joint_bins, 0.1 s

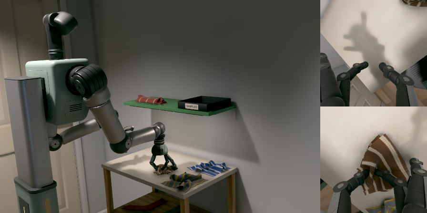R joints 22 -7 -16 69 -5 -91 51, 567 -64 18, 0 1 -100, 88 -48 -1, 10, tips 0 -19 143, 23 87 140, 0 9 143, -23 86 141. L joints -1 4 -10 111 0 -89 51, 520 189 103, 34 0 -94, -71 -65 -26, 25, tips 0 22 145, 23 -103 129, 0 -20 147, -23 -103 129. Torso joints 847. Base. Camera -614 -1416 701, 66 73 -18, 74 -67 -6

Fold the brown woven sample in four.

129 128 129 126 128 129 128 29 128 128 128 128 129 127 128 128 128 128 129 127 128 128 128 128 128 128 128 49 128 128 128 128 128 128 128 128 128 128 128 128 128 128 128 128
